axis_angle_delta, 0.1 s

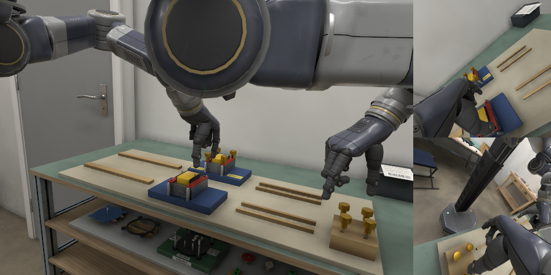R 382 -360 130, 0 0 -100, -65 76 0, 61, tips 15 -3 125, 18 96 126, 5 50 101, -10 40 66, -22 39 59. L 401 -47 131, 0 0 -100, -100 1 0, 46, tips 15 -5 125, 15 -88 126, 7 -43 74, -10 -40 66, -22 -39 60. Base. Camera -157 -336 329, 86 45 -23, 47 -88 4

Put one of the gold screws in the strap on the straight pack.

right position: 0.0 0.0 0.0; gripper: 9.6; thumb: 0.0 -0.9 -0.2; index: 0.6 1.0 -0.2; middle: 0.1 5.1 2.5; ring: 0.0 0.0 0.0; little: 0.1 0.0 0.0
left position: 0.0 0.0 0.0; gripper: 4.5; thumb: 0.0 0.0 0.0; index: 0.0 0.0 0.0; middle: 0.0 0.0 -0.1; ring: 0.0 0.0 -0.1; little: 0.0 0.0 0.0
base: 0.0 0.0 0.0
